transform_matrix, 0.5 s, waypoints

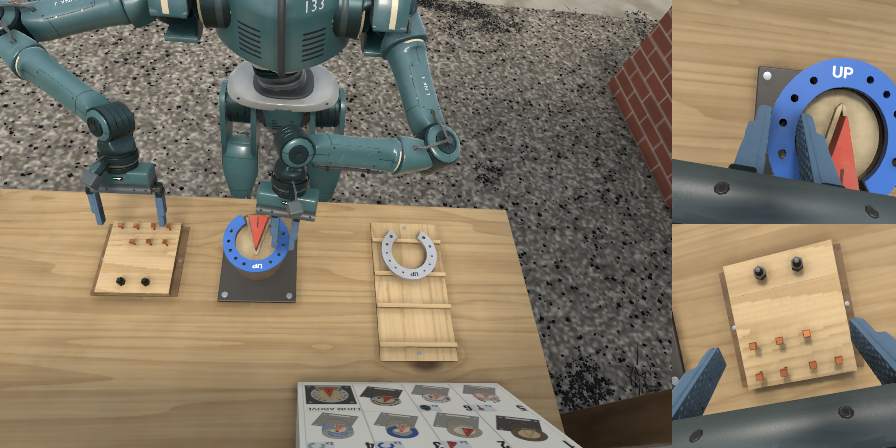R 430 -294 121, 43 0 -90, 0 -100 0, 110. L 487 16 147, 42 -7 -90, -13 -99 1, 23. Base. Camera 896 26 913, -51 11 -85, 3 99 11
right matrix: 0.904 -0.003 0.427 0.430 -0.001 -1.000 -0.004 -0.294 0.427 0.004 -0.904 0.121; gripper: 0.110
left matrix: 0.898 -0.128 0.421 0.487 -0.110 -0.992 -0.067 0.016 0.427 0.014 -0.904 0.147; gripper: 0.023
base: 0.000 0.000 0.000

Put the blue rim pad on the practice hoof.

left matrix: 0.898 -0.128 0.422 0.487 -0.109 -0.992 -0.067 0.016 0.427 0.014 -0.904 0.145; gripper: 0.000
